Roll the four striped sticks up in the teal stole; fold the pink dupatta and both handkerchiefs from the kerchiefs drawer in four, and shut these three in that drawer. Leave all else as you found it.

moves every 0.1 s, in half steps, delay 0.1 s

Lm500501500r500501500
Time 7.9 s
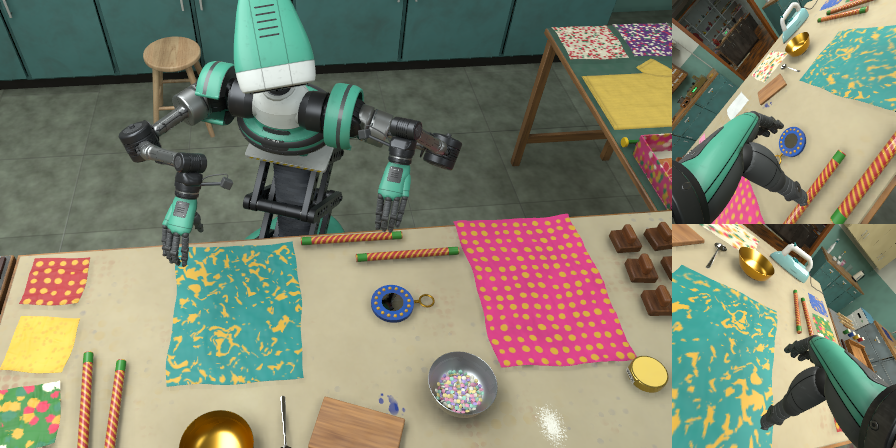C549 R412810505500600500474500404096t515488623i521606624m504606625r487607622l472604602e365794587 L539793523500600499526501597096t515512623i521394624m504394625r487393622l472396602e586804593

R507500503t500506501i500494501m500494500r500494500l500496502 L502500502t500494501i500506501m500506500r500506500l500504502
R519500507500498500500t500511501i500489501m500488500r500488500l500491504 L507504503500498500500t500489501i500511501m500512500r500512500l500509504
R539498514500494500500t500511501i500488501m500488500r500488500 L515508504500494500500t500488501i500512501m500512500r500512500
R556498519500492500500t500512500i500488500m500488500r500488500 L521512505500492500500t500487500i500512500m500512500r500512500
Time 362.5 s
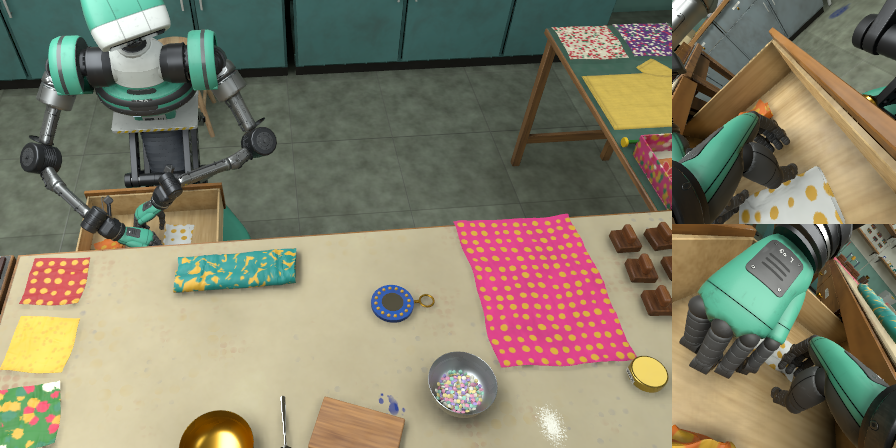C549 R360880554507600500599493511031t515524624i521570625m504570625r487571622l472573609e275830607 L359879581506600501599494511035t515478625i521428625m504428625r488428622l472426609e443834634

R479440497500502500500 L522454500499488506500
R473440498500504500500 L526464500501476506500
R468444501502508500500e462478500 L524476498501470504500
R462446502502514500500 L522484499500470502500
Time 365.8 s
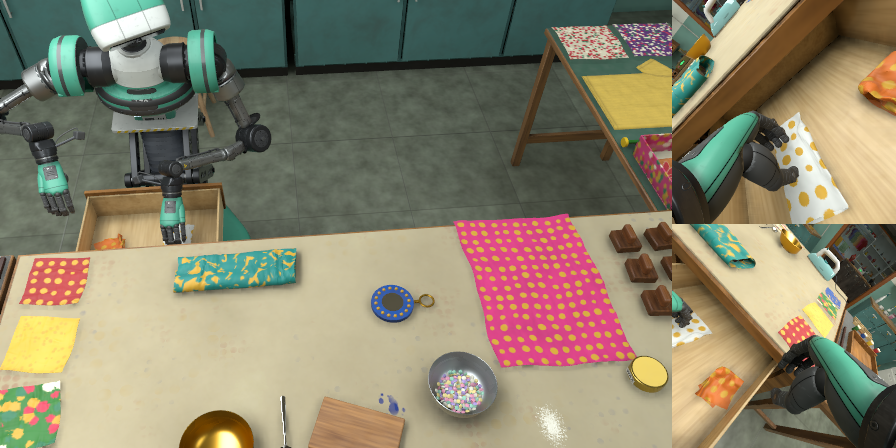C549 R313828556500600500536500407032t515523624i521570626m504571625r487572622l472573609e235804624 L377876568500600500496500600040t515481625i521426625m504426625r488425622l472423609e436844652

L500506500
L500510500
L500514500
L500516500
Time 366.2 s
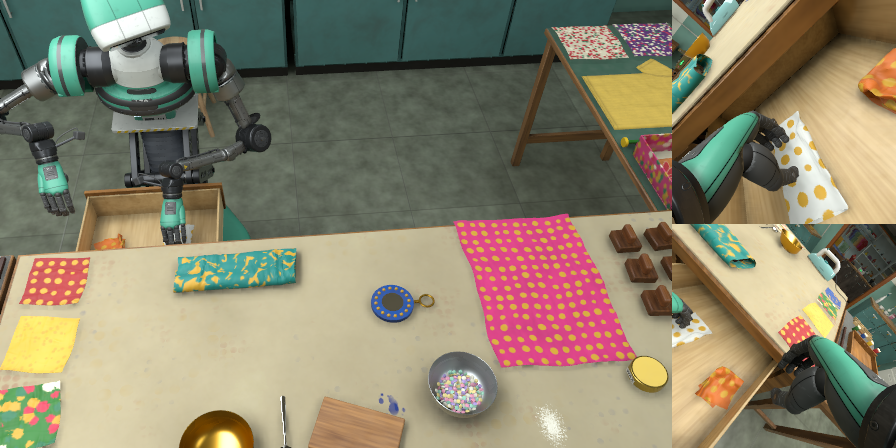C549 R313828556500600500537500407032t515523624i521570626m504571625r487572622l472573609e235804624 L377877568500600500496500600040t515480625i521426625m504426625r488425622l472423609e436844652

L500518500
L500518500
L498516500
L498514500
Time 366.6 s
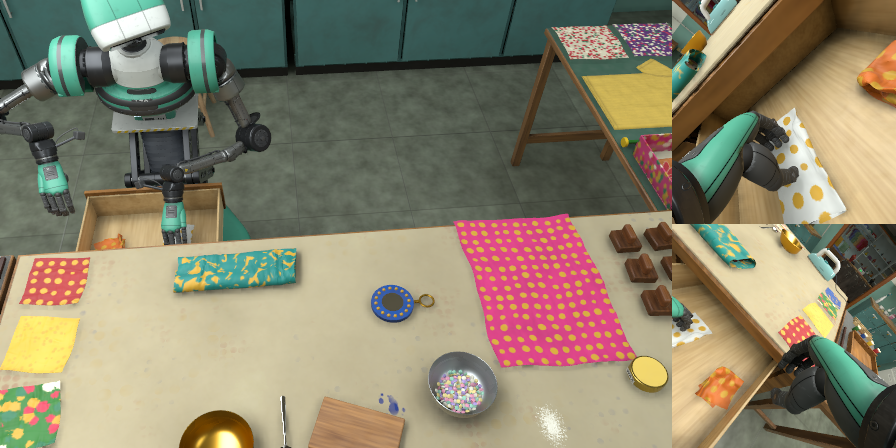C549 R313828556500600500537500407032t515523624i521570626m504571625r487572622l472573609e235804624 L377881568500600500496500600040t515480625i521426625m504426625r488425622l472423609e436844653

L500514500
L500512500
L500508500
L500504500
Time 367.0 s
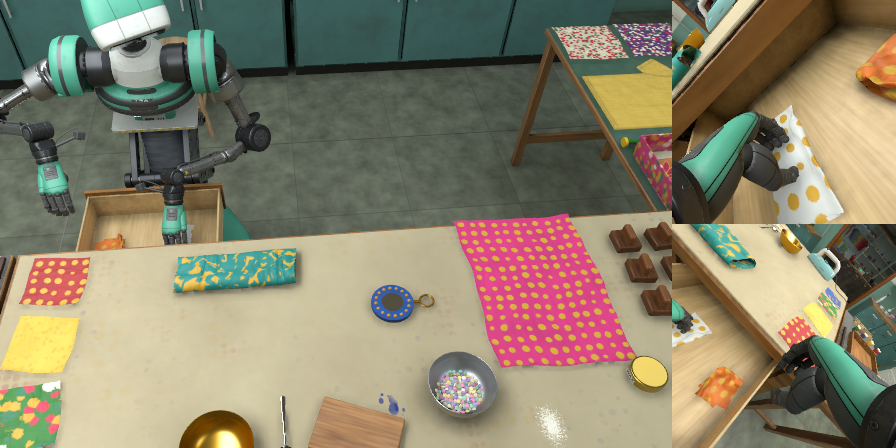C549 R313828556500600500537500407032t515523624i521570626m504571625r487572622l472573609e235804624 L377884568500600500496500600040t515481625i521426625m504426625r488425622l472423609e436845654

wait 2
L500504500t500493500i500505500m500505500r500505500l500505500
hold
Li500505500m500505500r500505500l500505500
Lt500494500i500505500m500505500r500505500l500505500
